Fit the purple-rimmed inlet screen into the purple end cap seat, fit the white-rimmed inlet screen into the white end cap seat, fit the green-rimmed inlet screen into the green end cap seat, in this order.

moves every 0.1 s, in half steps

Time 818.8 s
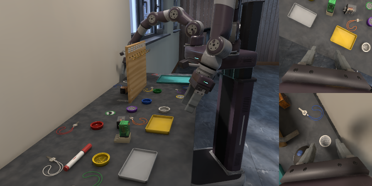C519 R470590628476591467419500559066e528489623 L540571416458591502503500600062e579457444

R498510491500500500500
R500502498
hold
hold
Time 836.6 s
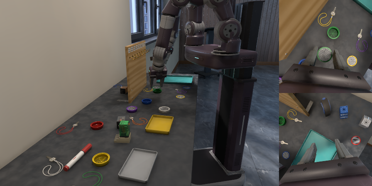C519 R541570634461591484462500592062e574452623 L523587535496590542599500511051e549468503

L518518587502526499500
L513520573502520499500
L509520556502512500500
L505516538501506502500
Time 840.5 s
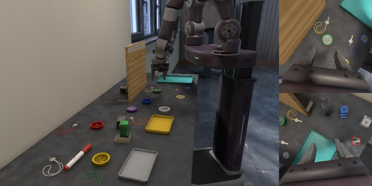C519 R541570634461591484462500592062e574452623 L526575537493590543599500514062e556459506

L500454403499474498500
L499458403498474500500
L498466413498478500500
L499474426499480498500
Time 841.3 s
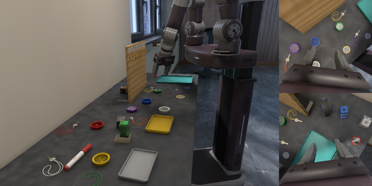C519 R541570634461591484462500592062e574452623 L525563507483590539591500541062e565448489

L500500498
hold
hold
hold
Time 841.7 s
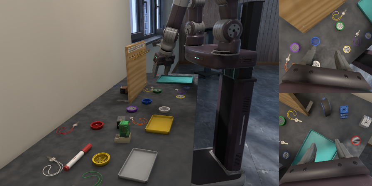C519 R541570634461591484462500592062e574452623 L525563507483591538591500541062e565448489

hold
hold
hold
hold
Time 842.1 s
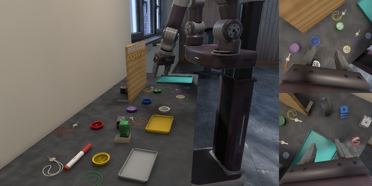C519 R541570634461591484462500592062e574452623 L525563507483591538591500541062e565448489

hold
hold
hold
hold
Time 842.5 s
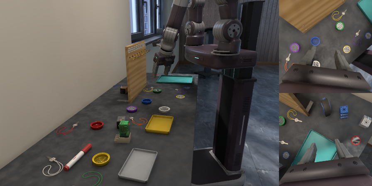C519 R541570634461591484462500592062e574452623 L525563507483591538591500541062e565448489

done
